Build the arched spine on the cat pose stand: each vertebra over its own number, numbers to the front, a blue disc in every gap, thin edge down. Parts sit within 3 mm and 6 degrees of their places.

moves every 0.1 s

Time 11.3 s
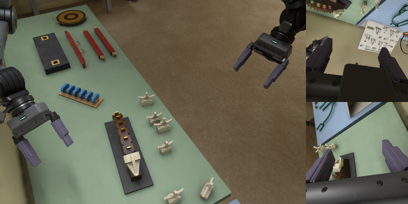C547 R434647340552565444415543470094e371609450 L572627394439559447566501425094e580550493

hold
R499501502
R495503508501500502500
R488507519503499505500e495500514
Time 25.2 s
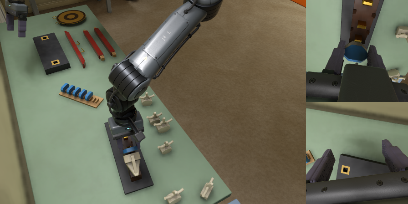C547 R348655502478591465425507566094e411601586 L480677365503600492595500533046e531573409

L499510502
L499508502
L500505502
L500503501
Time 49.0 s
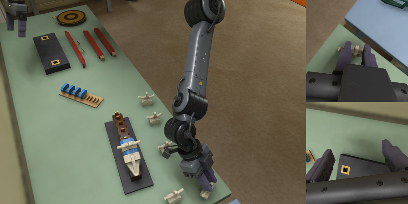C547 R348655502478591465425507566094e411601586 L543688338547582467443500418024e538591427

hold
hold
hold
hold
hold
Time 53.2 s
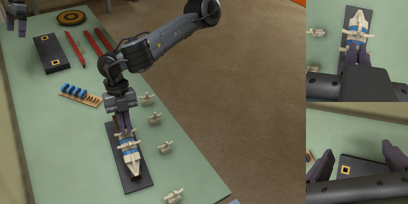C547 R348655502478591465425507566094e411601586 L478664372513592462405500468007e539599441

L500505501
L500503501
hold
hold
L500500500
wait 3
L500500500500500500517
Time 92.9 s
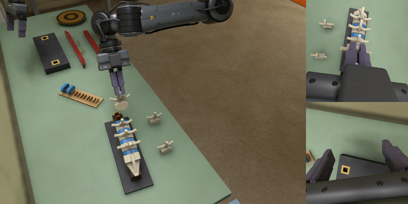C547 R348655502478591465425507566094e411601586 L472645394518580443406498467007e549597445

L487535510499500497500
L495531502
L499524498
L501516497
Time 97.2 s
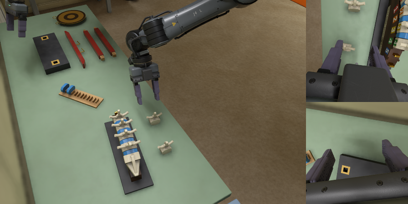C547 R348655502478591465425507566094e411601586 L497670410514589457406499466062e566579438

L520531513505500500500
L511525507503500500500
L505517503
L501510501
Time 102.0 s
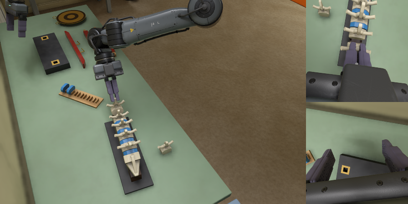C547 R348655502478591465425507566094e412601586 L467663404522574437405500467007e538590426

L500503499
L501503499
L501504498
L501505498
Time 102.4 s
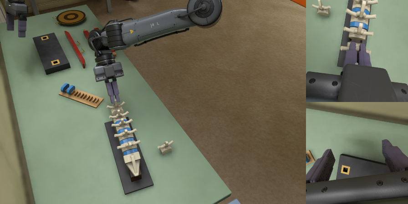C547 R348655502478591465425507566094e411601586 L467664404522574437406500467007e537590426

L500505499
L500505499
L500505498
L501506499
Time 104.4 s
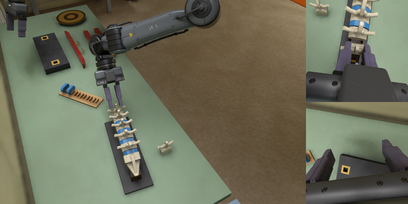C547 R348655502478591465425507566094e411601586 L467668403522574437405500467024e536590425

L498490503
L498484505
L495482509500500501500
L486486515501500503500
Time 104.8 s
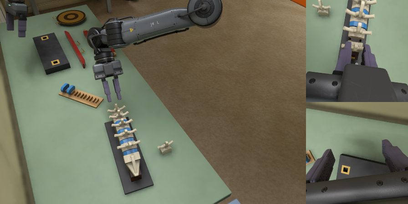C547 R348655502478591465425507566094e411601586 L466661405521575437405499467024e538590426

L477493520503498506500
L473499523506496510500
L472502523507495513540
L472505523508494514500
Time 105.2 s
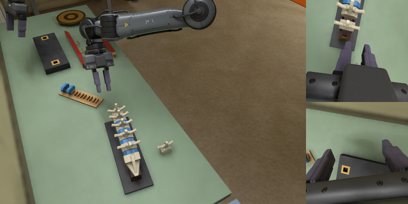C547 R348655502478591465425507566094e411601586 L455660415513582444408489462024e534595432

L471506524509493514500
L470507525509493513500
L469507525510492513500
L469508526511491512500
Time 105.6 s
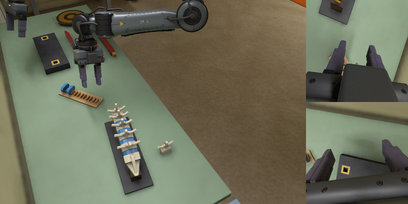C547 R348655502478591465425507566094e411601586 L443663425502589455416478451043e530602441

L469510527511490510500
L467511527511489509500
L466511528511489508500
L466513529512488506500
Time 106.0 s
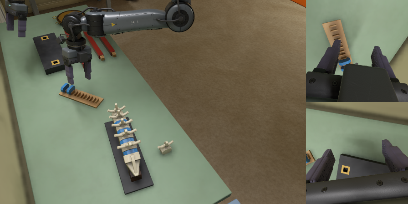C547 R348655502478591465425507566094e411601586 L426668438494596474430477432064e520609456

L467514529512487504500
L467516529512487502500
L468518528511487499500
L469520527510488497500
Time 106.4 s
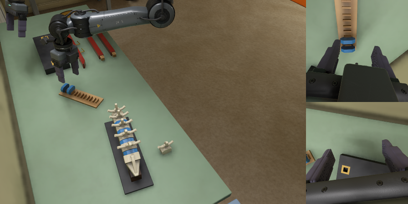C547 R348655502478591465425507566094e411601586 L412675451495599491447489416064e504612470

L473521524508489497500
L480523518506492497500e469494507
L486522512503496498500
L493518506
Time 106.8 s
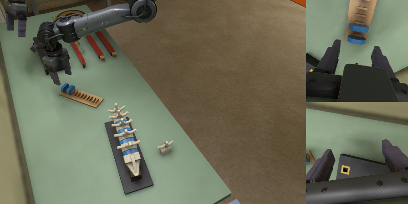C547 R348655502478591465425507566094e411601586 L403684459500600499457500410064e489609474

L498512502
L500505500
hold
hold
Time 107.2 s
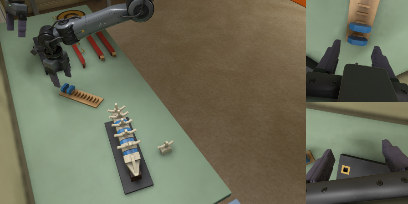C547 R348655502478591465425507566094e411601586 L401688460500600500457500410064e488609474

hold
hold
L500500500501499500500e500500496
Le500499492
L500500499500500500500e500499490
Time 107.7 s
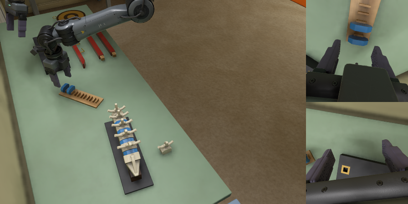C547 R348654502478591465425507566094e411601586 L402688460500600500458500409064e488609472

Le499499489
L500501500500500500496
R500500500 L500504499e498498493
L500508499
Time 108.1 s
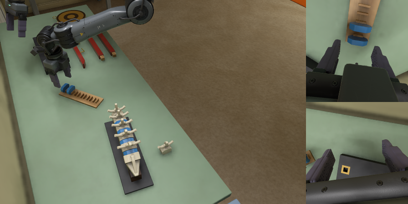C547 R348655502478591465425507566094e411601586 L401689460500600500458500409063e487608468

L500513498
L500516500
L500516500
L500513500
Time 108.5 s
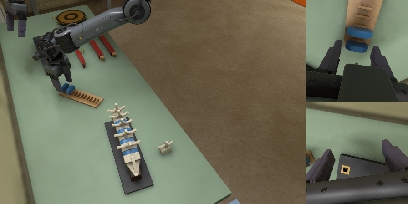C547 R348655502478591465425507566094e411601586 L402696460500600500458500409060e485607467

L500509500
L500505500
L500502500
hold
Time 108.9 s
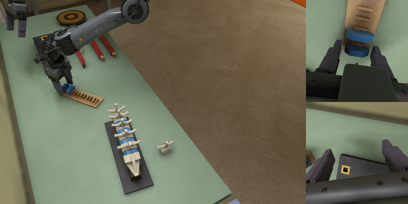C547 R348655502478591465425507566094e411601586 L402698460500600500458500409060e483607467

hold
L500500500501499500472
hold
L500500500500500500500
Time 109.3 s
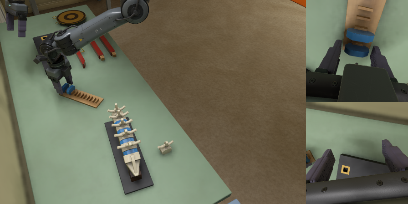C547 R348655502478591465425507566094e411601586 L402698460500600501459501409059e483607467

hold
hold
hold
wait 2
L500496500
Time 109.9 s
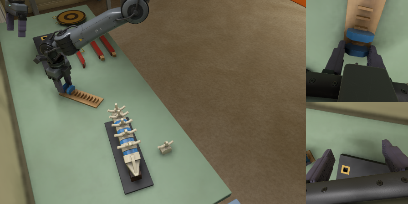C547 R348655502478591465425507566094e411601586 L402698460500600501458501409046e483607467

L500492500
L501485499
L503478498499501501500e514506509
L509473492498503502500e523508510
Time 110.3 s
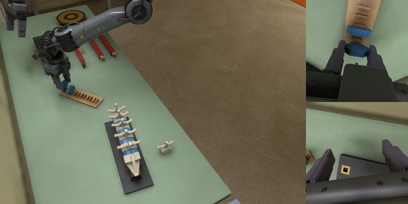C547 R348655502478591465425507566094e411601586 L402693459500600500458500409046e487608469

L515469486497505503500e531509507
L522469478495508505500e538508503
L527471474494511506500
L531473471493513505500
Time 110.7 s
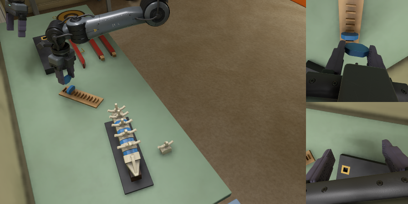C547 R348655502478591465425507566094e411601586 L411678451491599494448490415046e504612471

L532476469492514504500
L533478469492514502500
L535480468493514500500
L536482468494513498500
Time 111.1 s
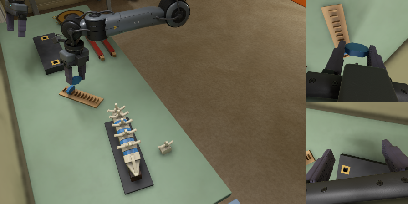C547 R348655502478591465425507566094e411601586 L426668437485598485432479430046e520612469

L537483468495513496500
L537484467495513494500
L537485467496513493500
L538487467497512491500
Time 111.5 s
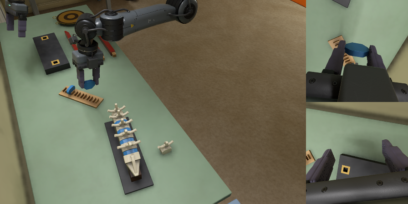C547 R348655502478591465425507566094e411601586 L443660422489598481417481447046e526611475

L538488468498512490500e490502510
L538490468499512489500e486502505
L536492470499510488500e487502499
L532496473500507491500e492502495
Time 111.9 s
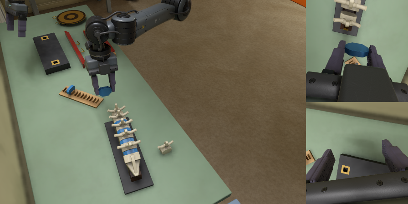C547 R348655502478591465425507566094e412601586 L458656410500598480408492462046e521612479

L526501476500504494500e497501494
L518511483500502497500e506499489
L510520488
L505522492
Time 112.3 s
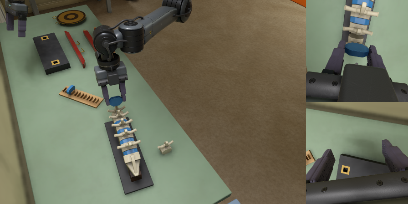C547 R348655502478591465425507566094e411601586 L468661400506598480406499467046e523612474

L502520495500500500500
L500515498
L500509499
L500504499
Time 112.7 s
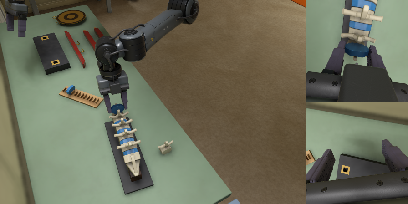C547 R348655502478591465425507566094e412601586 L469667399507598480406500467046e528611470

hold
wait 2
L500500501
L499501502500500499500
L499503501
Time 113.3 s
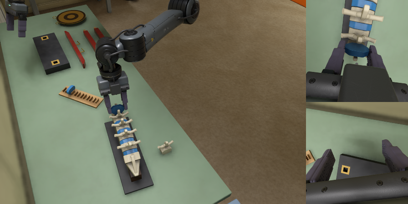C547 R348655502478591465425507566094e412601586 L468668399507598480406500467046e528610469

L500504499
L501505499
L501505499
L500505498
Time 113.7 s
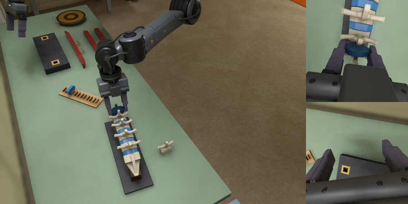C547 R348655502478591465425507566094e412601586 L469670398507598480406500467046e529610468

L500505499
L500505499
L500505499
L501505499
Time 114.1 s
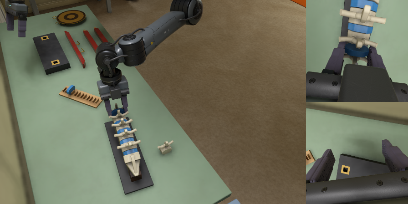C547 R348655502478591465425507566094e412601586 L469672398507598480406500467046e530610466

L501505499
L501505499
L500505499
L500505499
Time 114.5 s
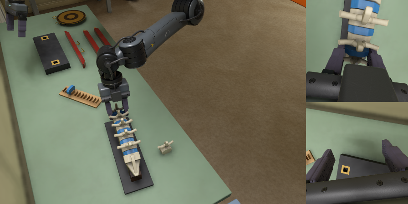C547 R348655502478591465425507566094e412601586 L469674397507598480406500467046e531609464

L500505499
L500505499
L500504499
L500503499
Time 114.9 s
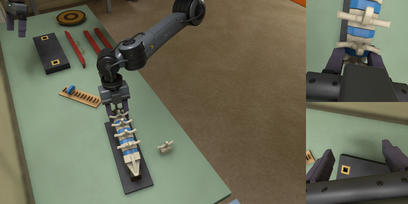C547 R348655502478591465425507566094e412601586 L469677397507598480406500467046e532609463

hold
hold
R500499500 L500500500
hold
hold
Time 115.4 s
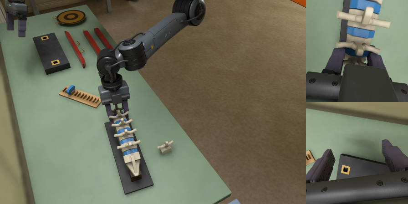C547 R348654502478591465425507566094e411601586 L469677397507598480406500467046e532609463

hold
L500500500500500500510
L500500500500500500508
hold
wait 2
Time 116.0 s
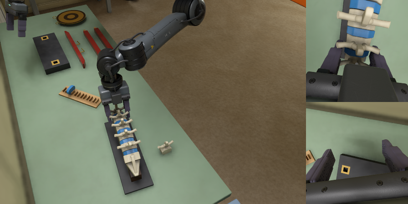C547 R348654502478591465425507566094e411601586 L469677397507598480406500467053e532609463

hold
L500498500
L500495501
L499490503
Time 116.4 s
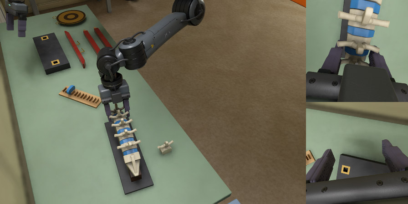C547 R348654502478591465425507566094e411601586 L469675397507598480406500467054e531609464

L498484504
L498477505
L498470506
L502467504
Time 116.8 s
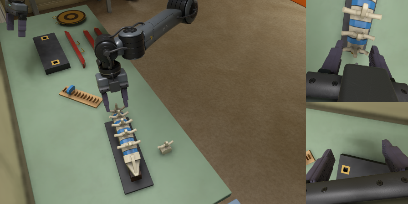C547 R348654502478591465425507566094e411601586 L468663399507598480406500467054e527611471

L513472498499500500500
L525482492498499501518
L535492484497497501500
L540500480496497501500
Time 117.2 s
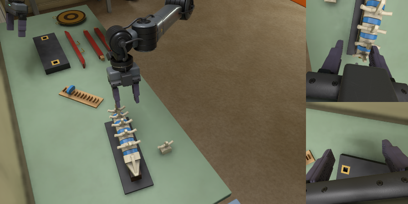C547 R348654502478591465425507566094e411601586 L480657395506597477406497465059e525611479

L543506478497497501500
L543512478498497500500
L540518478499497500500
L539523479500497499500e524494484
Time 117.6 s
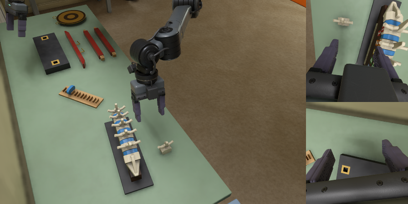C547 R348654502478591465425507566094e411601586 L497662386506597475408496461072e531610478

L536528482500496498500
L530530485501496498500
L520531491501498498500
L510527494501499499500
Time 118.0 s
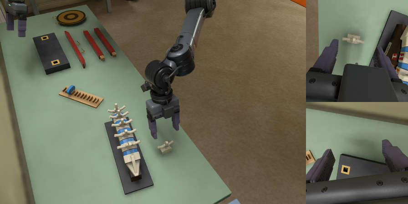C547 R348654502478591465425507566094e411601586 L510675379510597476410499457072e542606470

L506519498
L501511500
L500505500
hold
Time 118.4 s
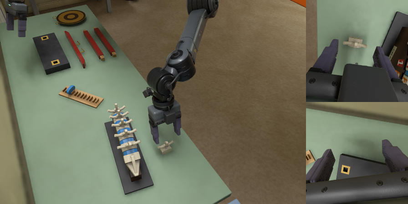C547 R348654502478591465425507566094e411601586 L511681379511597477410500456072e544605467

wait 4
L500501501
hold
hold
hold
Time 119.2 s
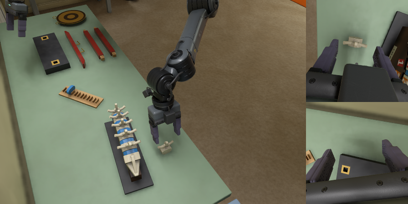C547 R348654502478591465425507566094e411601586 L511681379511597477410499456072e544605467

L500504500500500499460
L500509500500500499460
L501514500499500500460
L501516500
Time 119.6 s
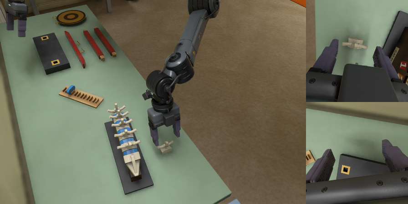C547 R348654502478591465425507566094e411601586 L511685379511597476410500456072e545605466

L500515500500500500500
L499512499500500500460
L500508500500500500473
L501505501
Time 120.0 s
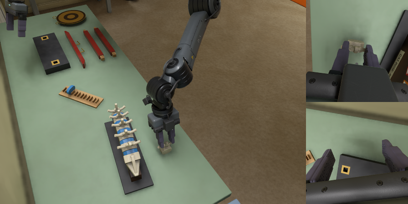C547 R348654502478591465425507566094e411601586 L511690379511596476410500456031e545604464

hold
L500501500
L500500500500500500476
L500500500
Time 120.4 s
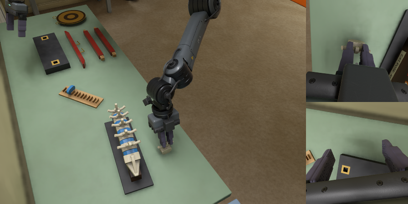C547 R348654502478591465425507566094e411601586 L511691379511597476410500456010e545604464

hold
hold
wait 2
L500497500
L500492500
